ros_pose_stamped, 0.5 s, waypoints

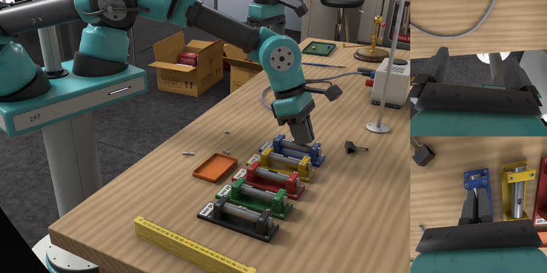R 831 156 55, 36 10 -93, 27 -96 0, 5. L 562 341 182, 0 0 -100, 0 -100 0, 94. Camera 1302 -602 517, -64 61 -47, 70 72 -1
right_pose: {position: {x: 0.8305, y: 0.1560, z: 0.0547}, orientation: {x: -0.973, y: -0.134, z: -0.187, w: 0.025}}
right_gripper: {position: 0.0050}
left_pose: {position: {x: 0.5625, y: 0.3407, z: 0.1819}, orientation: {x: 1.000, y: 0.000, z: 0.001, w: 0.001}}
left_gripper: {position: 0.0940}

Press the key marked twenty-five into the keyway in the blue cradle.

right_pose: {position: {x: 0.8310, y: 0.1567, z: 0.0578}, orientation: {x: -0.961, y: -0.142, z: -0.238, w: -0.001}}
right_gripper: {position: 0.0000}
left_pose: {position: {x: 0.5627, y: 0.3406, z: 0.1817}, orientation: {x: 1.000, y: 0.000, z: 0.001, w: 0.001}}
